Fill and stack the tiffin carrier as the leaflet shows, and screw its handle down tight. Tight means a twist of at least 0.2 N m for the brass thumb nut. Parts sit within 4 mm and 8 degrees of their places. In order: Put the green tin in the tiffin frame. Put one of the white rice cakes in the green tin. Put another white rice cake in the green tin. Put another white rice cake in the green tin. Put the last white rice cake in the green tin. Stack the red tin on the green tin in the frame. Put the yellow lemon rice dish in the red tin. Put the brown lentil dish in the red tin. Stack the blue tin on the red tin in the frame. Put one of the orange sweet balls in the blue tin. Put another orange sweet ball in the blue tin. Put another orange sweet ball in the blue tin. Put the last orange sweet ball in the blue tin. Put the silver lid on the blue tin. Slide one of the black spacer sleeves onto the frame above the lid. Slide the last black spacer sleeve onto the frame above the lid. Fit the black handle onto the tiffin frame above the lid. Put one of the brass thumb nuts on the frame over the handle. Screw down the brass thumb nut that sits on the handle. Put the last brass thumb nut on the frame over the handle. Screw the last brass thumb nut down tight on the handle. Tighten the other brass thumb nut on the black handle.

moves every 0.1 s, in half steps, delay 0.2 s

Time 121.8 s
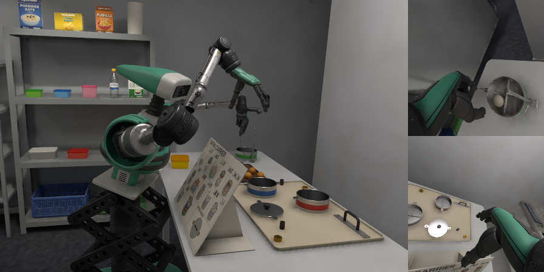C512 R540536539500600500598500479096t515488623i521606624m504606625r487607622l472604602e483543489 L563598742486599506462500408031t515485624i515421626m506456574r490460566l478460559e475563719

L501464421492552489500
L498500403490560489500
L498524389490558489500
L496538381488558492500
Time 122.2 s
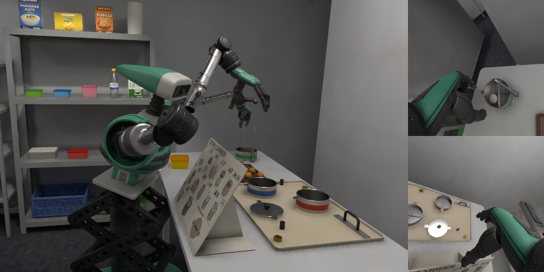C512 R540536539500600500598500479096t515488623i521606624m504606625r487607622l472604602e483543489 L563586728493600507438501421037t515489624i515417626m506456574r490460566l478460559e471562719

L494540379487560492500
L488540380485560492500
L480540382483558495500
L477538384483558497500
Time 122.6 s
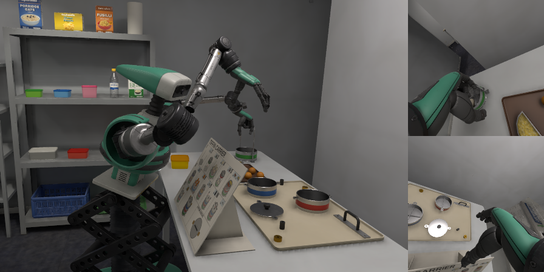C512 R540536539500600500598500479096t515488623i521606624m504606625r487607622l472604602e483543489 L562595699501600499409501460037t515489624i515417626m506456574r490460566l478461559e458557719

L473540389483558497500
L476542403482558499500e488514502
L480544416482556501500
L484554432488542502500
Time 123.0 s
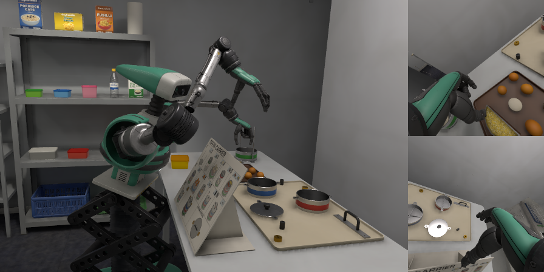C512 R540536539500600500598500479096t515488623i521606624m504606625r487607622l472604602e483543489 L557602678501599489400501495037t515489624i515417626m506456574r490460566l478461559e454557719

L487564445492524501500
L489566461
L494564477
L496554488
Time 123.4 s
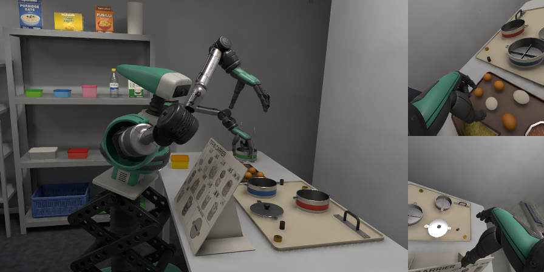C512 R540536539500600500598500479096t515488623i521606624m504606625r487607622l472604602e483543489 L553613665497598482402500521037t515489624i515417626m506456574r490460566l478460559e456559720

L497540496
L498520500
L500506500
hold
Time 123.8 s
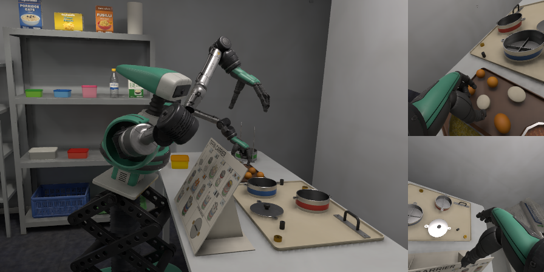C512 R540536539500600500598500479096t515488623i521606624m504606625r487607622l472604602e483543489 L553624662497598482402501521037t515489624i515417626m506456574r490460566l478460559e458559720

hold
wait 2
L498518500
L498534500t500496500i500502500
L500536500t500494500i500505500
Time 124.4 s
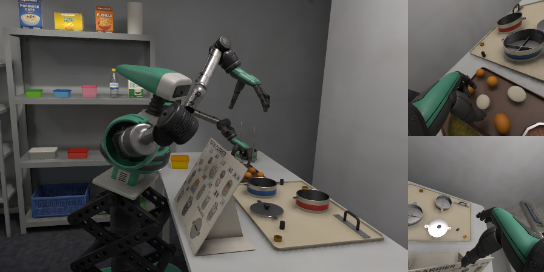C512 R540536539500600500598500479096t515488623i521606624m504606625r487607622l472604602e483543489 L553624662497598482402501521037t515489624i515417626m506456574r490460566l478461559e459559720

L500528500
L500520500t500496500i500505500
L500510500t500497500i500505500
L500504502t500497500i500506500
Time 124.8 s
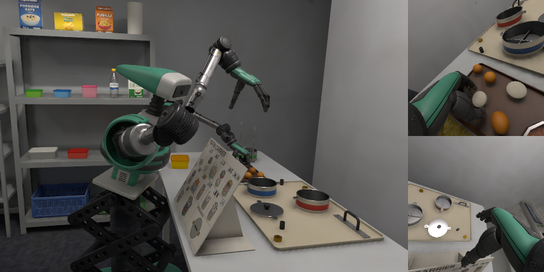C512 R540536539500600500598500479096t515488623i521606624m504606625r487607622l472604602e483543489 L552632662497598482402500521030t515484624i515422626m506456574r490460566l478461559e460560720

Lt500496500i500506500
Lt500496500i500506500
Lt500500499i500502500
Lt500496499i500506499m500500499r500500499l501500499
Lt501494499i501506498m500500497r500500497l501500498
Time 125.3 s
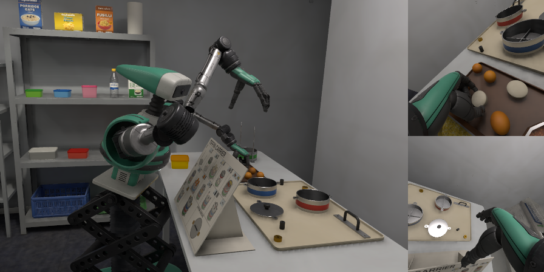C512 R540536539500600500598500479096t515488623i521606624m504606625r487607622l472604602e483543489 L553632662497598482402501521023t515480625i515428626m506456574r490460566l478461559e461560720

Lt501493500i501507499l501500497
Lm500500497r500500497
L500494500t500494499m500500497r500500497l500500498
L500470500m500500497r500500497l500500498
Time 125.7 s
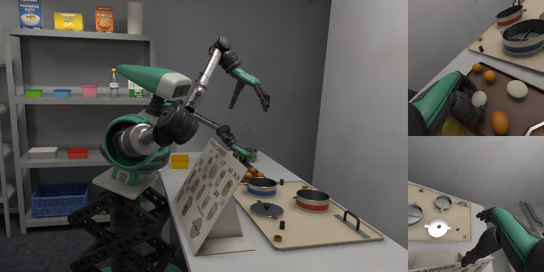C512 R540536539500600500598500479096t515488623i521606624m504606625r487607622l472604602e483543489 L553632663497598482402501521022t515480624i515430625m506456572r490460564l479460557e461560720

L500442500m500500497l500499498
L500412502e478500500
L501394504m500500498r500499499
L502388510
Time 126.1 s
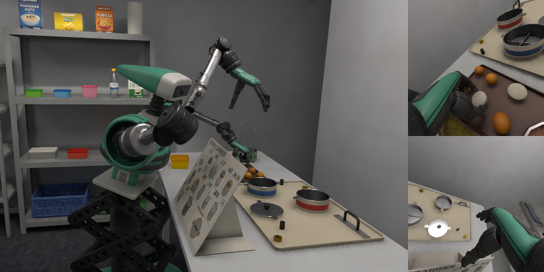C512 R540536539500600500598500479096t515488623i521606624m504606625r487607622l472604602e483543489 L553626663497598482402501521021t515479624i515430626m506456568r490460561l479460554e459559720

L505394515
L508406521
L509422527500498500500
L513438538500478500500
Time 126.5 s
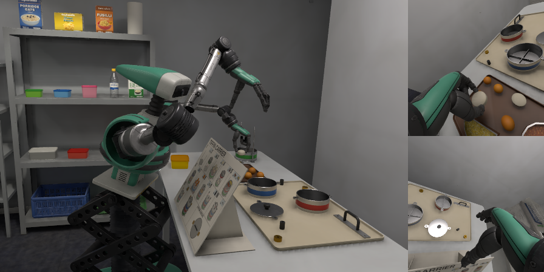C512 R540536539500600500598500479096t515488623i521606624m504606625r487607622l472604602e483543489 L554601665497598482402501521020t515478624i516431626m506456566r490459560l478459554e456559720

L516452550500456500500t501494500i500506499r500499499e500500500
L522462571500446500500
L527468591500446500500
L534472604500444500500
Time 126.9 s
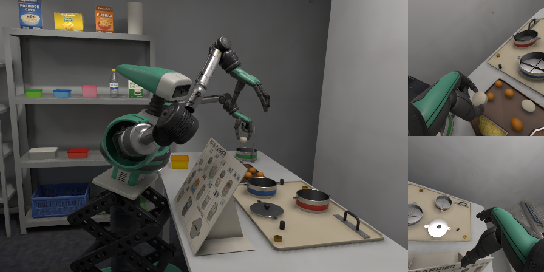C512 R540536539500600500598500479096t515488623i521606624m504606625r487607622l472604602e483543489 L556590673500598482400501505020t515478624i515431626m506456566r490459560l478459554e456559720

L534472608500442500500
L537472609502442500500
L537470609502442500500
L536472607502442500500e553518501
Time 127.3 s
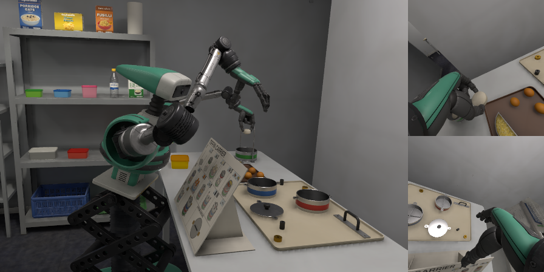C512 R540536539500600500598500479096t515488623i521606624m504606625r487607622l472604602e483543489 L563583694507598482406500465019t515478625i515431626m506456566r490458559l478459554e458558719

L534472604502444500500
L532474594502450500500
L528482583502452500500
L521498565502450500500
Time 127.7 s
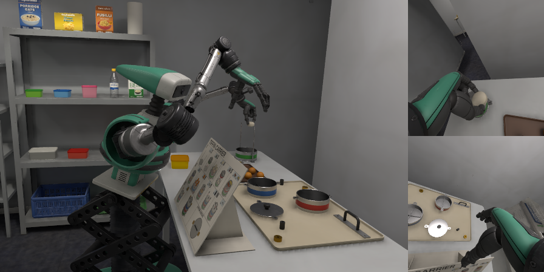C512 R540536539500600500598500479096t515488623i521606624m504606625r487607622l472604602e483543489 L571577717513598486429500430019t515478625i515431626m506456566r490458559l478459554e468561719

L517516552502452502500
L515538542502468502500
L514560534
L509584527
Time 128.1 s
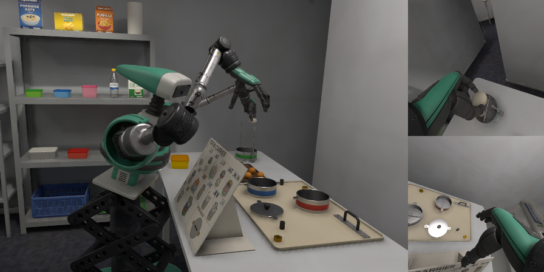C512 R540536539500600500598500479096t515488623i521606624m504606625r487607622l472604602e483543489 L576576732517598491458499409019t515478625i515431626m506456566r490458559l478459554e480566718

L505598519
L504600512t500494499
L503592506
L500580502
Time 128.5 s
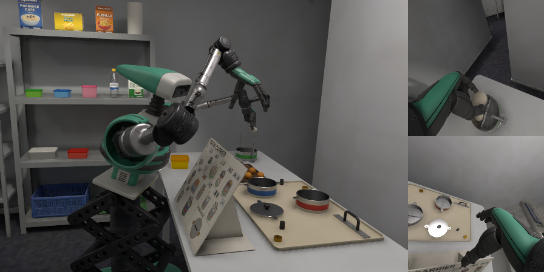C512 R540536539500600500598500479096t515488623i521606624m504606625r487607622l472604602e483543489 L579593738516598493463499407019t515478625i515431626m506456566r490458559l478459554e477565718

L498566500
L498548500
L500534500
L500518500
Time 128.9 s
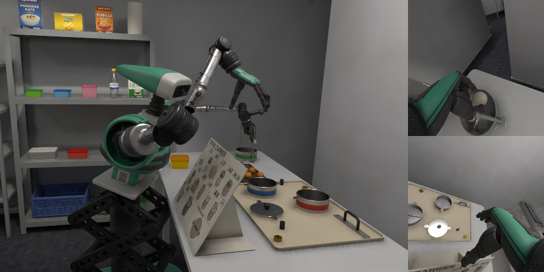C512 R540536539500600500598500479096t515488623i521606624m504606625r487607622l472604602e483543489 L579611739516598493463499407019t515477625i515431626m506456566r490458559l478459554e475564719

hold
hold
hold
L500518500
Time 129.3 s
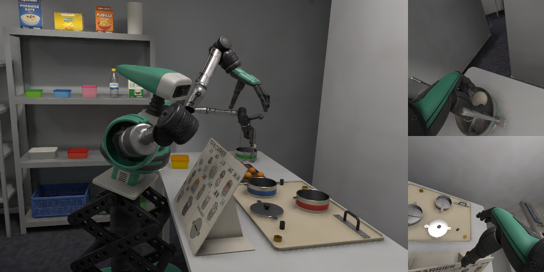C512 R540536539500600500598500479096t515488623i521606624m504606625r487607622l472604602e483543489 L579616739516598493463499407019t515477625i515431626m506456566r490458559l478459554e475564719

L500540502
L500550500
L500546500
L500540500
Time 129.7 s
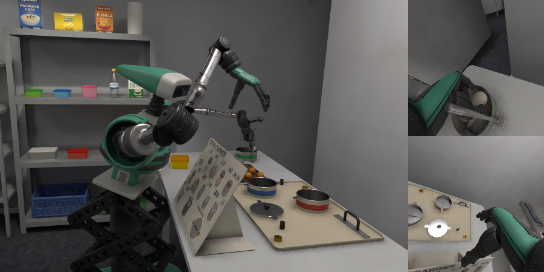C512 R540536539500600500598500479096t515488623i521606624m504606625r487607622l472604602e483543489 L579622739516598493463499407019t515477625i515431626m506456566r490458559l478459554e475565719

L500530500
L500522500
L500516500t500496499i501505499
Lt500499500i500502500
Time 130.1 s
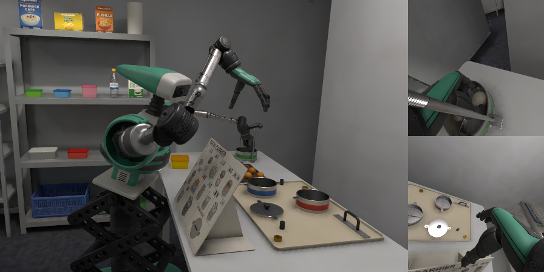C512 R540536539500600500598500479096t515488623i521606624m504606625r487607622l472604602e483543489 L579630739516598493463499407019t515477625i515431626m506456566r490458559l478459554e476566719

Lt500501500i500499500
Lt500501500i500498500
Lt500502500i500498500
Lt500502500i500498500
Lt500505500i500494500m500500501r500500501l500500501
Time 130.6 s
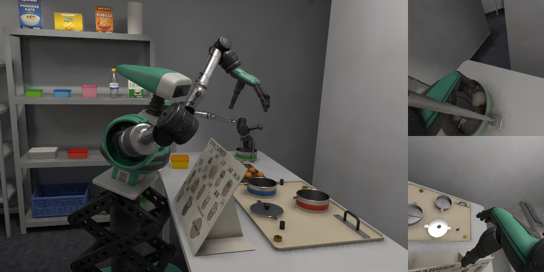C512 R540536539500600500598500479096t515488623i521606624m504606625r487607622l472604602e483543489 L579631739516598493463499407021t515479625i515430626m506456566r490458559l478459554e477566718

Li500494500m500500504r500502503l500500502
Lm500500506r500501505l500500503
Li500496500m500500506r500501505l500500502
Lr500500503l500500502
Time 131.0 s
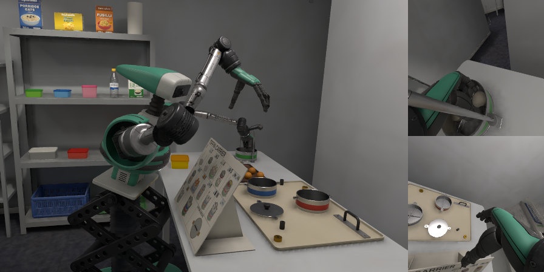C512 R540536539500600500598500479096t515488623i521606624m504606625r487607622l472604602e483543489 L579631739517598493463499407026t515482625i515426626m506456568r490459560l478459555e477566718

L498494502i500496500r500500502
L498470500m500500501
L498440500l501501502
L500410498i500501500
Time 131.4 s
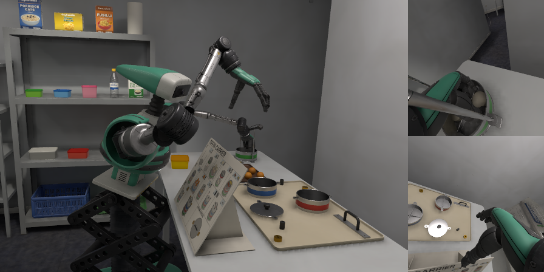C512 R540536539500600500598500479096t515488623i521606624m504606625r487607622l472604602e483543489 L579631739516598493463499407029t515483625i515423626m506456573r490460565l478459558e477566718

L499392496l500501501
L497380492
L494374487
L492372479
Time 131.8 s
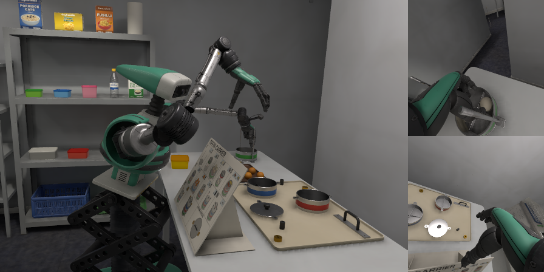C512 R540536539500600500598500479096t515488623i521606624m504606625r487607622l472604602e483543489 L579613739517598493463500407030t515484625i515422626m506456574r490460566l479461559e475564719

L491376473l501500500
L488386467
L487398462t500502500i500498500
L485416460500504500500t500505500i500495500
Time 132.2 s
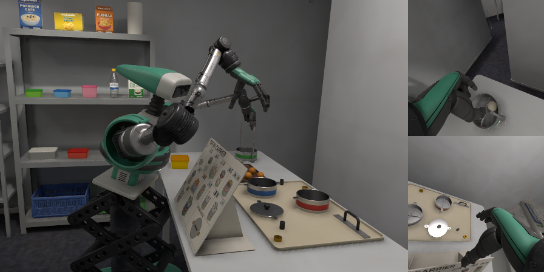C512 R540536539500600500598500479096t515488623i521606624m504606625r487607622l472604602e483543489 L577586735517598493463500407030t515484625i515422626m506456574r490460566l478461559e478565718

L485434458500512500500
L485446456500532500500
L484456452500554500500
L482462450500564500500
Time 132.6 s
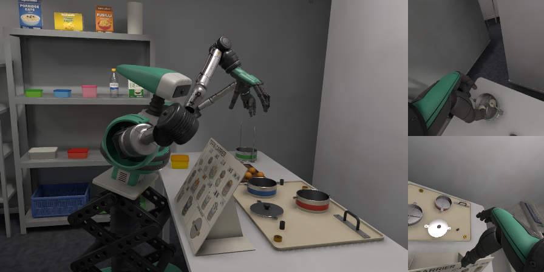C512 R540536539500600500598500479096t515488623i521606624m504606625r487607622l472604602e483543489 L574567726517598493459500409036t515488625i515418626m506456574r490460566l479461559e486569716

L480468442500566500500
L476476429500566500500e467484510
L472484419498566500500e467488508
L469492410498566500500e469492507
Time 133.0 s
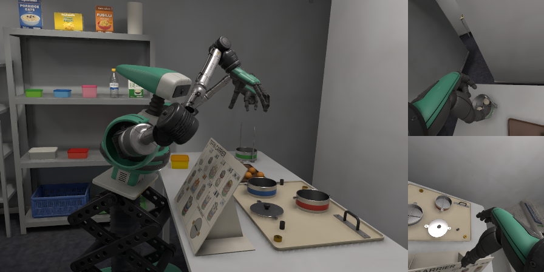C512 R540536539500600500598500479096t515488623i521606624m504606625r487607622l472604602e483543489 L569558713511598487421501439037t515489625i515417626m506456574r490460566l479461559e478565718

L467498402498566500500
L465500398498566500500
L464502396498566500500
L466502396496566501500
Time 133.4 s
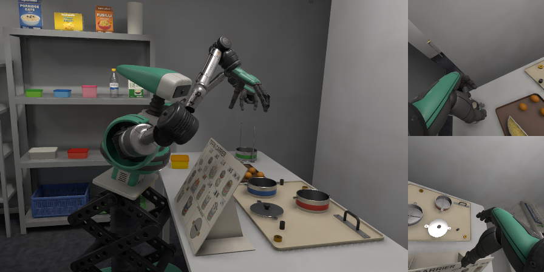C512 R540536539500600500598500479096t515488623i521606624m504606625r487607622l472604602e483543489 L563557696505599484403501477037t515489625i515417626m506456574r490460566l479461559e474563719

L467502400496566501500
L470508408498566500500
L474516417498566500500
L478524429498566502500
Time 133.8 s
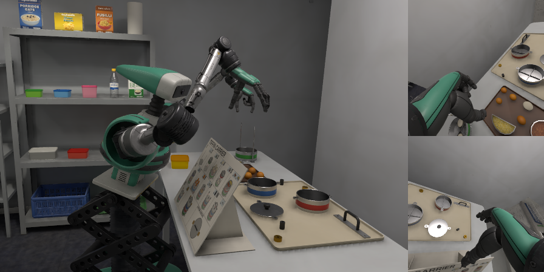C512 R540536539500600500598500479096t515488623i521606624m504606625r487607622l472604602e483543489 L555557675497598483403501524037t515489625i515417626m506456574r490460566l479461559e475564719

L482530440498566502500
L485536448498564502500
L486542452498556500500
L484556452498534500500
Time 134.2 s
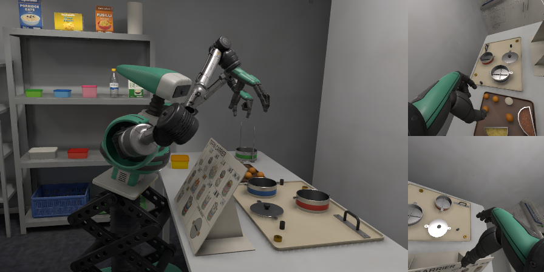C512 R540536539500600500598500479096t515488623i521606624m504606625r487607622l472604602e483543489 L549561660489599487426501567037t515489625i515417626m506456574r490460566l479461559e481566717

L484572452
L483594456
L485612460
L488622467
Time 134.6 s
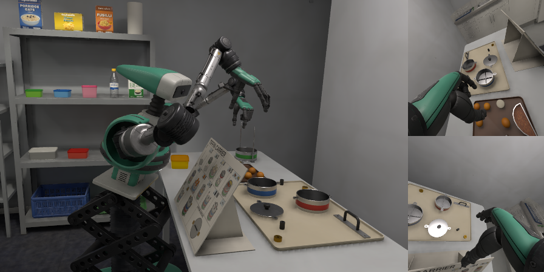C512 R540536539500600500598500479096t515488623i521606624m504606625r487607622l472604602e483543489 L546573649486598490446501584037t515489625i515417626m506456574r490460566l479461559e481567717

L492624475
L493618485
L496606490
L497590496
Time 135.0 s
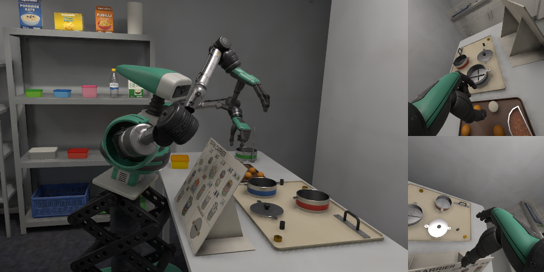C512 R540536539500600500598500479096t515488623i521606624m504606625r487607622l472604602e483543489 L543598642485598490446501584037t515489625i515417626m506456574r490460566l479461559e473562719

L498576498
L500558500
L500542498
L500522500500500500500
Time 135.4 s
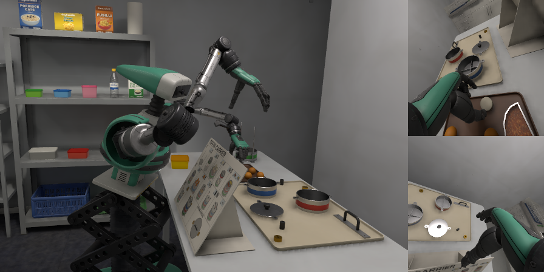C512 R540536539500600500598500479096t515488623i521606624m504606625r487607622l472604602e483543489 L542620641485598489446501584037t515489625i515417626m506456574r490460566l479461559e473562719

hold
hold
hold
L500518500
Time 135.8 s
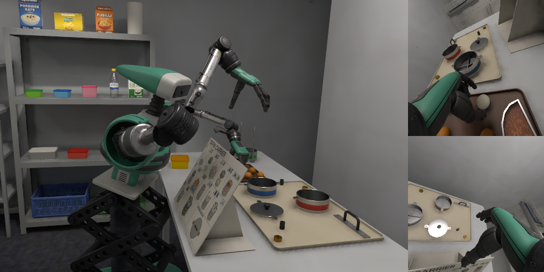C512 R540536539500600500598500479096t515488623i521606624m504606625r487607622l472604602e483543489 L543624641485598489446501584037t515489625i515417626m506456574r490460566l479461559e473563719

L500534500t500496500i500502500
L500536500t500494500i500504500
L498528500i500504500
L498520500t500496500i500505500
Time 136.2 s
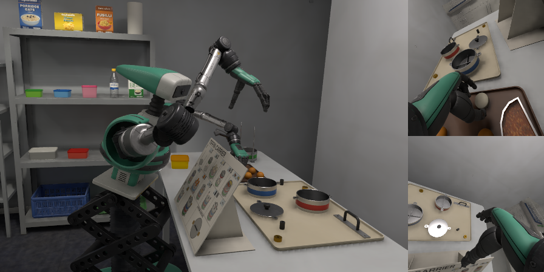C512 R540536539500600500598500479096t515488623i521606624m504606625r487607622l472604602e483543489 L543629641485598489446501584035t515487625i515419626m506456574r490460566l479461559e474564719

L500510500t500496500i500505500
Lt500496500i500505500
L500500500t500496500i500506500
Lt500496500i500506500
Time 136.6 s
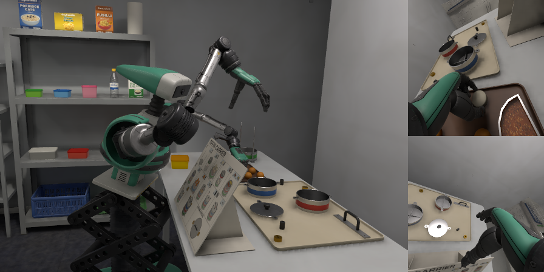C512 R540536539500600500598500479096t515488623i521606624m504606625r487607622l472604602e483543489 L543632641485598489446501584025t515481625i515425626m506456574r490460566l479461559e475565719

Lt500499500i500502500
Lt500494499i500505499m500500499r500500499l500500499
Li500506498m500500497r500500497l500500497
Lt500492498i500508498
Lm500500497r500500497l500500498
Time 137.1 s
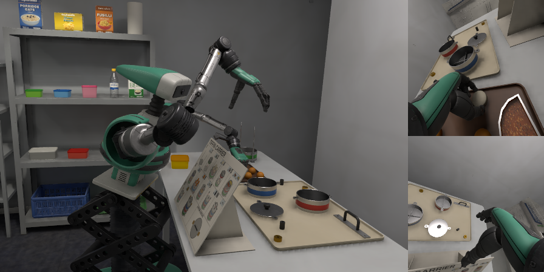C512 R540536539500600500598500479096t515488623i521606624m504606625r487607622l472604602e483543489 L543632641485598489446501584022t515479625i515428625m506456573r490460565l479461558e475565719

L500494500m500500497r500500497l500500498
L500470502m500500497l500499498
L501440506
L503416520m500500498r499499498l500499499e480490501
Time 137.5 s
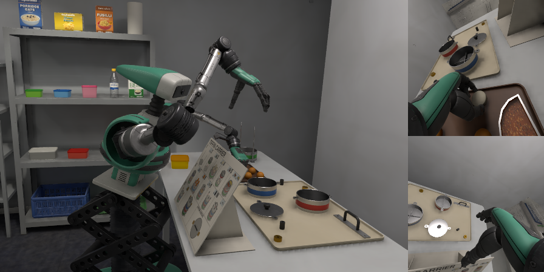C512 R540536539500600500598500479096t515488623i521606624m504606625r487607622l472604602e483543489 L543631641485598489446501584020t515478624i515429625m507456569r490460561l479460555e475564719

L509404539
L516402562
L519408580500498502500
L523416591500484502500
